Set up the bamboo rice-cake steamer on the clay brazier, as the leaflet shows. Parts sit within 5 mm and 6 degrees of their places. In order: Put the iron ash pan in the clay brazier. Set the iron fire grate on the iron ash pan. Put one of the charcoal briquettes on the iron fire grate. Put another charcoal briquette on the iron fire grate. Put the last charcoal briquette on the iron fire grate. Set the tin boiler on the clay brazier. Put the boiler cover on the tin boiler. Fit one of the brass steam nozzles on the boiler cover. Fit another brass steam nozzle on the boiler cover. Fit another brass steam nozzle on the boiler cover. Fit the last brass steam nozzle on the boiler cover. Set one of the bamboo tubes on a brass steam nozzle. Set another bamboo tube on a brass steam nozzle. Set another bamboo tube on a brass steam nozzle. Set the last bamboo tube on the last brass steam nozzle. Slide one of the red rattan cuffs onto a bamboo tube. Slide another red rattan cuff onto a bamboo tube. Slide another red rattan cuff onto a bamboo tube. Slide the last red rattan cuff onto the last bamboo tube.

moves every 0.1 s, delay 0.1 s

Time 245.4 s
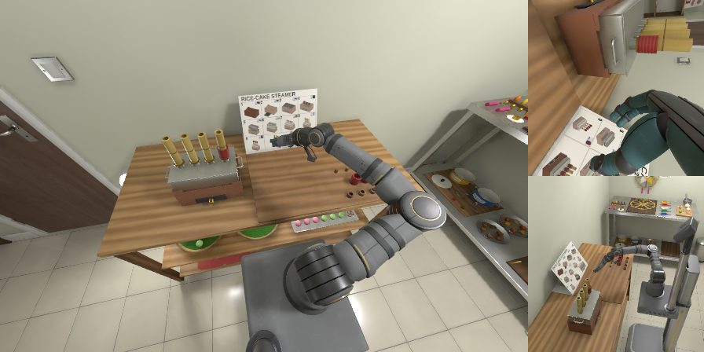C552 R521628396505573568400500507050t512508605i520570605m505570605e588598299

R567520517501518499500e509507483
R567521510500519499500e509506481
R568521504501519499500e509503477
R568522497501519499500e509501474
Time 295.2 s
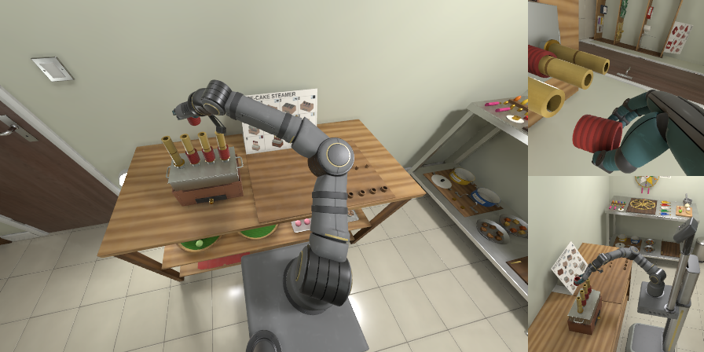C552 R435585384482556581403502477037t513513604i520563606m506562605e538580327

R451496459501492500500e466495497
R463508469501494500500
R475515479501495500500
R488515489
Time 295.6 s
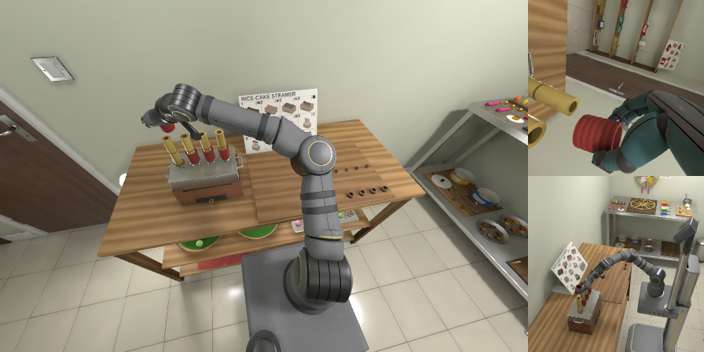C552 R418583371475555580405502469037t513513604i520563606m506562605e527577326

hold
hold
hold
hold
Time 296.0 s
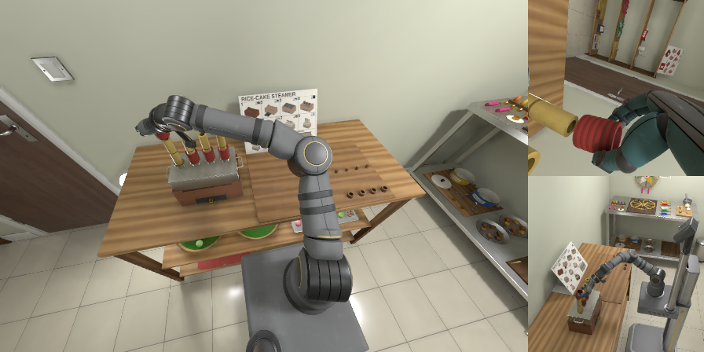C552 R415587368473555579406503466037t513513604i520563606m506562605e526578326

hold
hold
hold
R502499500
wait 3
R501501501498500499500
R501504501497500499500
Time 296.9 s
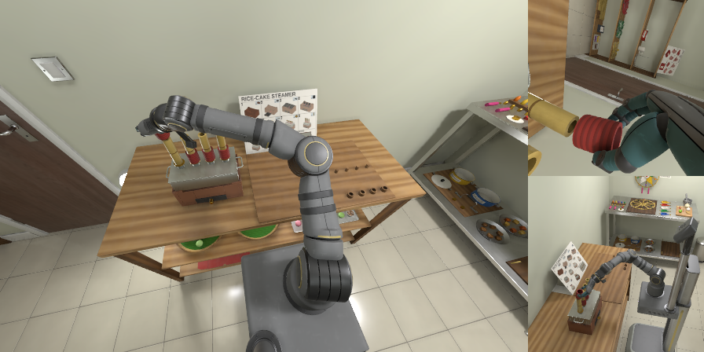C552 R415587368473555579406503466037t513513604i520563606m506562605e526578326

R501507501496501499500
R502510502497501499500
R501510504
R500509505
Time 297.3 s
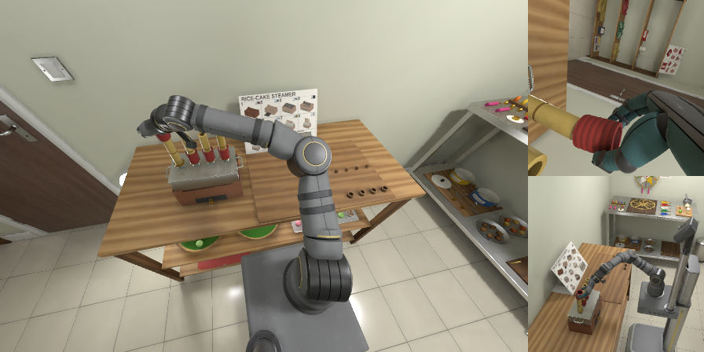C552 R415589368474558578406503467037t513513604i520563606m506562605e526579326

R500507505497500500500
R500505504496500499500
R501503504494500499500
R500502503494500499500
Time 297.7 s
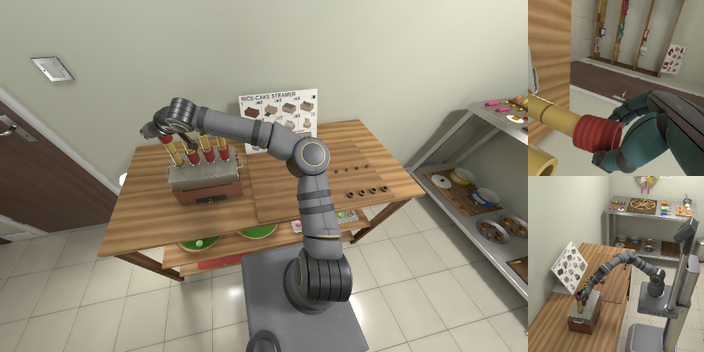C552 R415592370475560576406502467037t513513604i520563606m506562605e525580327

R500501502494499499500
R500501502494500499500
R501501503494500499500
R501502502494500499500
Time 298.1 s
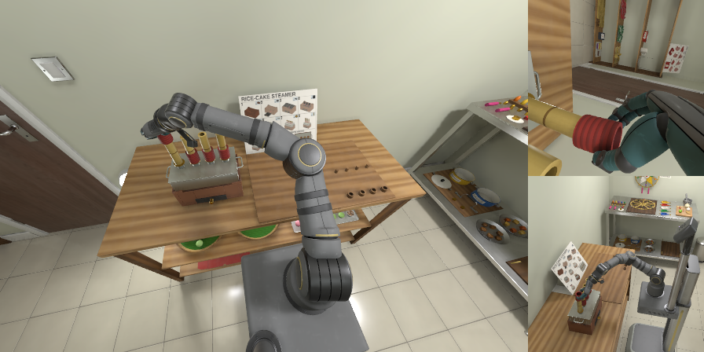C552 R415593370475565572406501466037t513513604i520563606m506562605e523581328

R501502502494500499500
R500502502495500499500
R501502503494500499500
R501502503495500499500
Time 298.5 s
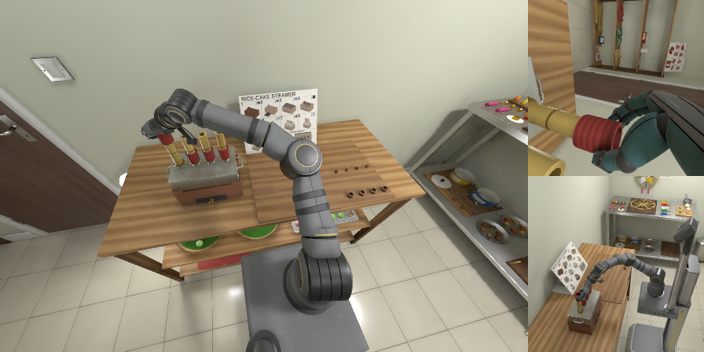C552 R415594371476570567406500466037t513513604i520563606m506562605e521582328

R501501502496500499500
hold
hold
hold
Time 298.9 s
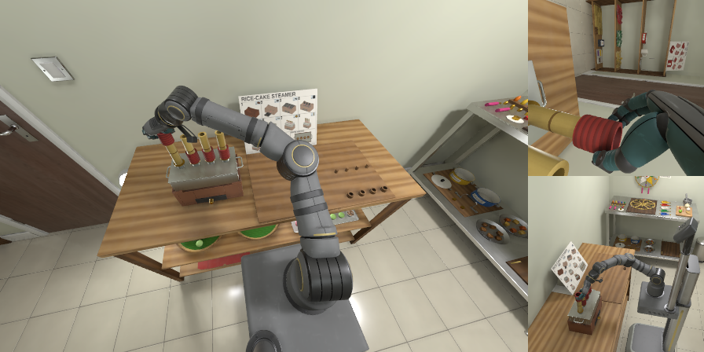C552 R415595371477574564406500466037t513513604i520563606m506562605e520583328

hold
R501509500
R501521500e504509506
R501534500
R501542500
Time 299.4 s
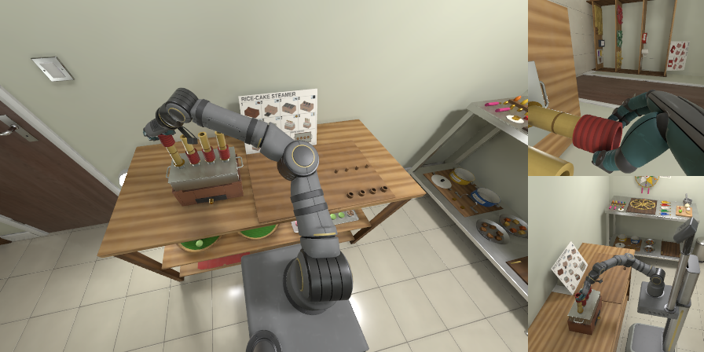C552 R415597371477574564406500466037t513513604i520563606m506562605e520584329

R500546500
R501548500
R500542499e507514506
R501534499e505512505
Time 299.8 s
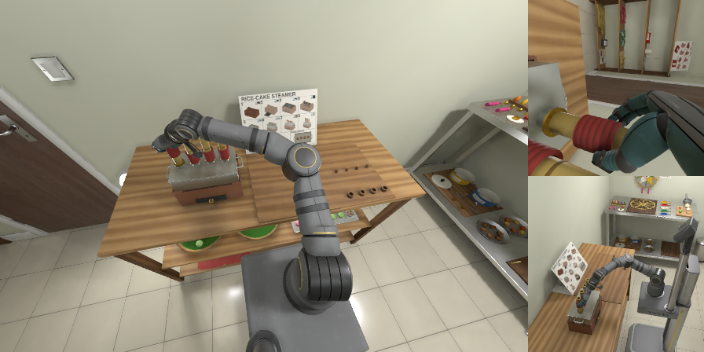C552 R414612372477574564406500467037t513513604i520563606m506562605e523588331

R501521499e502509504
hold
hold
hold
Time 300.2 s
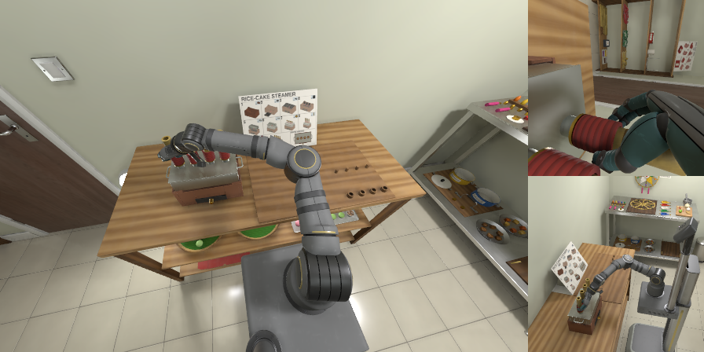C552 R414621371477574564406500466037t513513604i520563606m506562605e525592332

hold
Rt500504500i500498500m499498500
Rt501500500i500500501m500499500
Rt500499500i500501500m500501500
Rt500499500i500502500m501502500
Rt500498500i500503499m500503500
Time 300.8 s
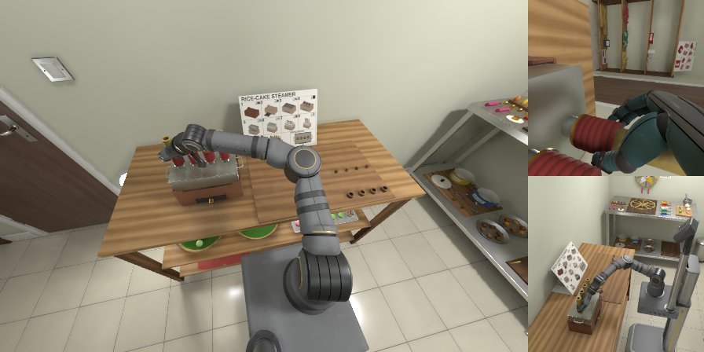C552 R414621371477574564406500466039t513512605i520564606m506563605e525592332

Rt500497500i500503500m500503500
Rt500494500i500507500m500506500
Rt500494500i500505500m500505500
Rt500494500
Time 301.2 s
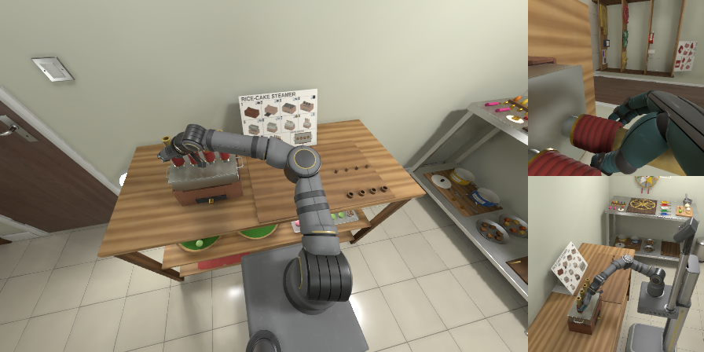C552 R414621371477574564406500466045t512509605i520568606m506567605e525592332

hold
R502497495
R504494485
R508490472t501501500
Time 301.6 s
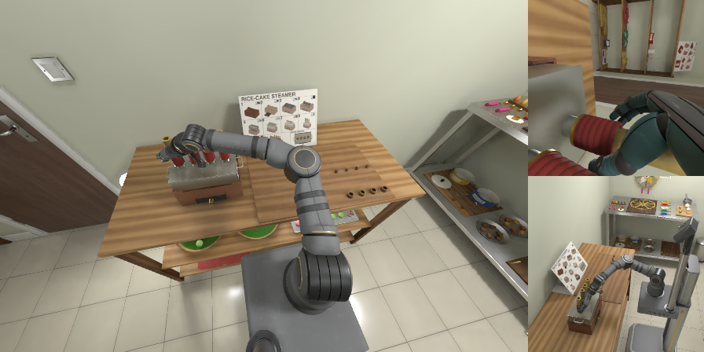C552 R415621371477574564406500466054t512504605i520571606m506570605e525592332

R513487461t500502500
R521485455t500504500e525479492
R531485454e533480490
R542486461498501499500e542484489
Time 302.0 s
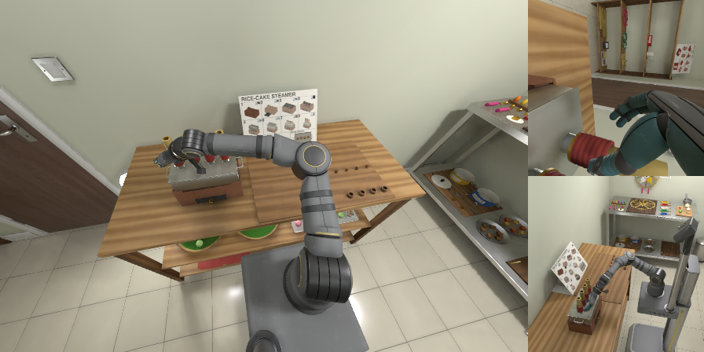C552 R418617360477574564406499466053t513505605i520571606m506570605e530586330

R552487473497502499500e550489487
R559488486496502499500e554497487
R564489497496503498500e557504486
R565490503496503498500e556511485
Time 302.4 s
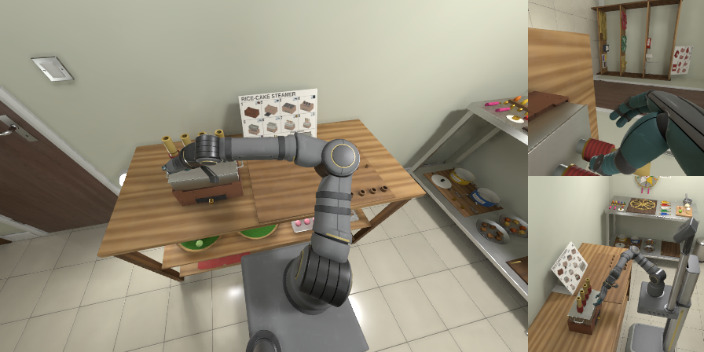C552 R433613350478575563405499468050t513507605i520571606m506570605e545581327

R566490506496503498500e554515482
R565490507496503498500e552519480
R566489508496504499500e549522478
R564490508496504499500
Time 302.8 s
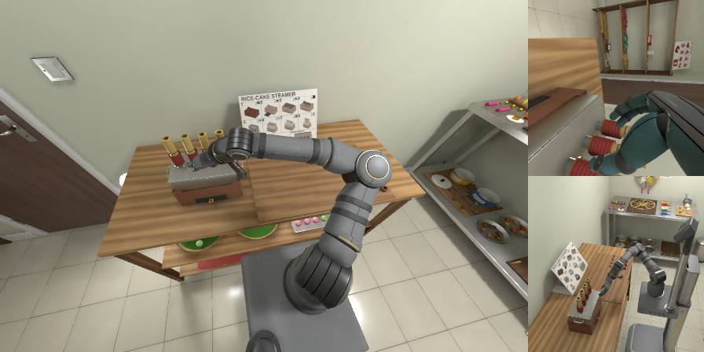C552 R454610350482578560404500471050t513508605i520571606m506570605e563585321

R562490508496503499500
R555491507496503498500
R546493506
R532495504
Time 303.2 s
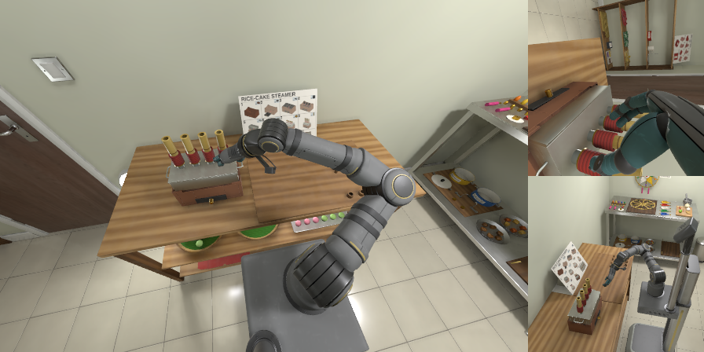C552 R474607352485581557403500475050t513508605i520571606m506570605e577593313

R518497503
R508498502499501500500
hold
hold
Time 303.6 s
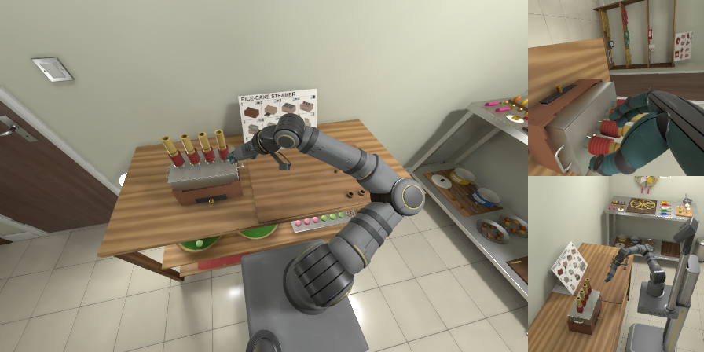C552 R482606353486581556403500476050t513508605i520571606m506570605e581595310

R500500500
hold
hold
hold
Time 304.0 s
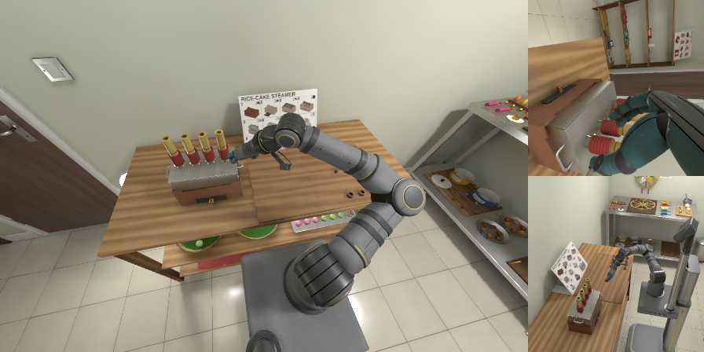C552 R482606353486582556403500477050t513508605i520571606m506570605e581595309

hold
hold
hold
hold
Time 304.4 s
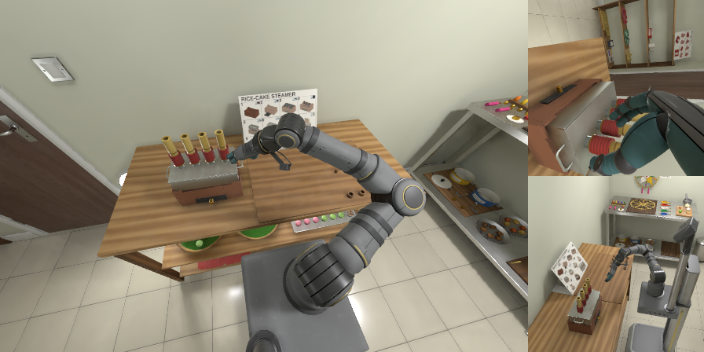C552 R482606353486582556403500477050t513508605i520571606m506570605e581595309

done
